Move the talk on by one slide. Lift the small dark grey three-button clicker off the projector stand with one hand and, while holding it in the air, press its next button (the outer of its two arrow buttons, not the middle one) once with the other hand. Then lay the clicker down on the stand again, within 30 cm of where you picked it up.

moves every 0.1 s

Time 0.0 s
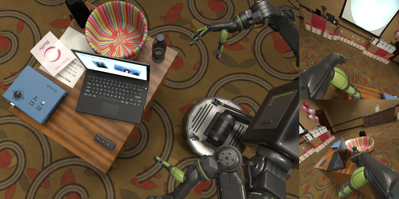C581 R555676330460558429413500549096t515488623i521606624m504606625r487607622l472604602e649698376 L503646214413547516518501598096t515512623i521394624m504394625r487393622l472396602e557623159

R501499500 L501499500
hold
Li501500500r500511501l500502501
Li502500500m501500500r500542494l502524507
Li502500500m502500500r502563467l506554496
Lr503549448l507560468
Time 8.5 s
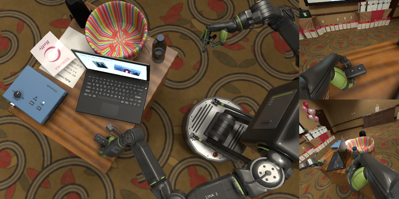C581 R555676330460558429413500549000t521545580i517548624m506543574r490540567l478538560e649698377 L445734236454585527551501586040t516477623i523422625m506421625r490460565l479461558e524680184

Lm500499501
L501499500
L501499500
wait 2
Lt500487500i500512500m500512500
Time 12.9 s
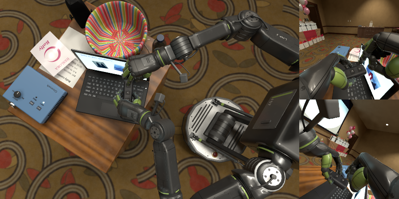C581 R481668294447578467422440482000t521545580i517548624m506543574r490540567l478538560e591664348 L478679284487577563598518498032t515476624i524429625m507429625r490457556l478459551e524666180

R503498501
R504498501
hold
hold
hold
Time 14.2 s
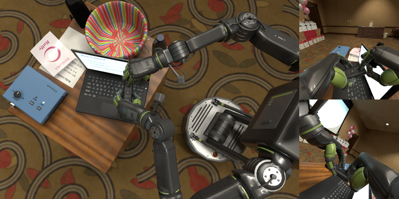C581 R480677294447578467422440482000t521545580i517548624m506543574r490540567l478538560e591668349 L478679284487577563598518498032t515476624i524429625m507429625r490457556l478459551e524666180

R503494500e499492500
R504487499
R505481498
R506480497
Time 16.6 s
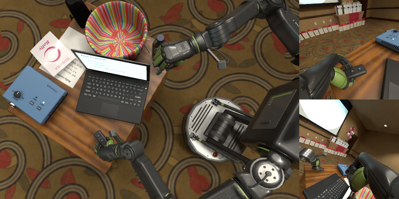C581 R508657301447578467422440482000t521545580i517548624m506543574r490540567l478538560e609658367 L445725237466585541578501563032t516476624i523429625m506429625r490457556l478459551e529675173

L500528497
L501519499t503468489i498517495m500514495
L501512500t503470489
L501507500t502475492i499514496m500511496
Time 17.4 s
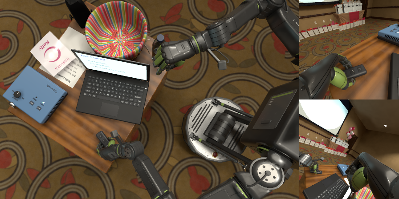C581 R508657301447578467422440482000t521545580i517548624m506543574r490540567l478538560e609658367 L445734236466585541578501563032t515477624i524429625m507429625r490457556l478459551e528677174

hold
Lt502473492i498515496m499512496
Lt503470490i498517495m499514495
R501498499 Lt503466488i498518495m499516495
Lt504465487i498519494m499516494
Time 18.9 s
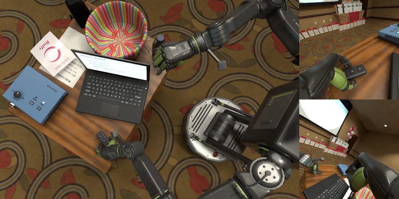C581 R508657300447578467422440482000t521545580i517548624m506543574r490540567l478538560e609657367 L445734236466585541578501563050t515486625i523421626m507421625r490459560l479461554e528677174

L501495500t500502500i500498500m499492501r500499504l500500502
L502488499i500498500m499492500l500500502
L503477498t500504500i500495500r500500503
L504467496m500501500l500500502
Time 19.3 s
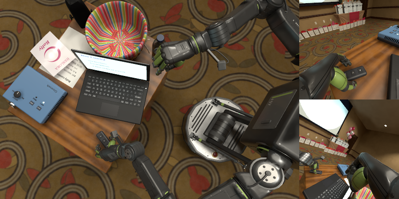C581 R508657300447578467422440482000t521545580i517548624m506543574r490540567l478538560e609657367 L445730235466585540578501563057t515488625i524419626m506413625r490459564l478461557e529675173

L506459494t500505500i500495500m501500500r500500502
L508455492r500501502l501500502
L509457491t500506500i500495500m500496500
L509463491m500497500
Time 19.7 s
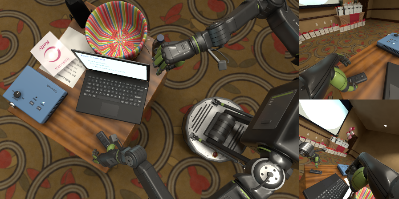C581 R508657300447578467422440482000t521545580i517548624m506543574r490540567l478538560e609657367 L448712232466585541578501563066t515493625i524413626m506412625r490460566l479461559e532670167

L508470493t500506500i500494500m500495500
L506476495i500496500
L504484497
L503492499
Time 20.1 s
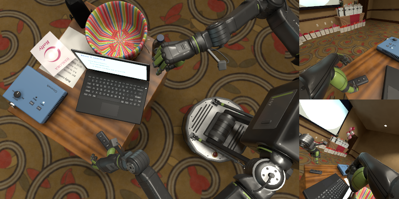C581 R508657300447578467422440482000t521545580i517548624m506543574r490540567l478538560e609657367 L450702229466585541578501563076t515499625i524408626m506408625r490460566l479461559e534668165

hold
hold
hold
hold
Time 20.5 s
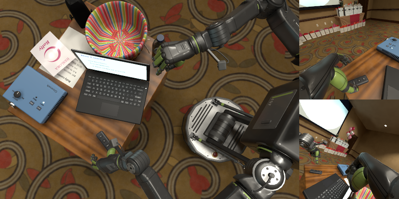C581 R508657300447578467422440482000t521545580i517548624m506543574r490540567l478538560e609657367 L451702229466585541578501563077t515499625i524408626m506407625r490460566l479461559e534668165

hold
hold
hold
hold
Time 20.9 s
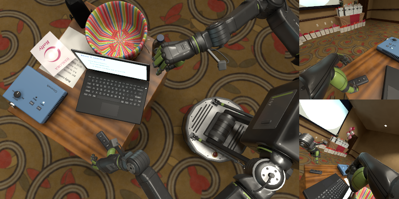C581 R508657300447578467422440482000t521545580i517548624m506543574r490540567l478538560e609657367 L451702229466585541578501563077t515499625i524408626m506407625r490460566l479461559e534668165

hold
hold
hold
hold
L501498500
done
